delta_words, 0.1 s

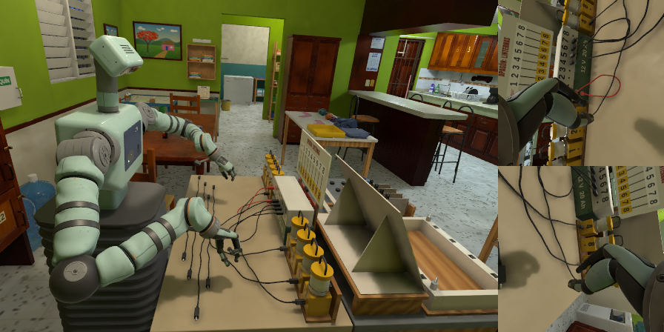R -15 566 661, 26 91 -33, 80 -1 60, 8, tips 13 24 105, 13 54 105, 6 36 63. L -56 528 1159, 21 91 37, -88 1 48, 9, tips 13 -24 104, 13 -55 106, 6 -37 62. Base. Camera 676, 2 37 93, 100 -6 0

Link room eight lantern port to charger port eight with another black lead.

R left 37 down 8 near 39 tipnear 1 cw 13 tipleft 1 open 1t500500500i500501500m500500499 L left 40 down 23 away 30 ccw 13 tipleft 1 open 1t500500500i500500500m500500500 B500500500
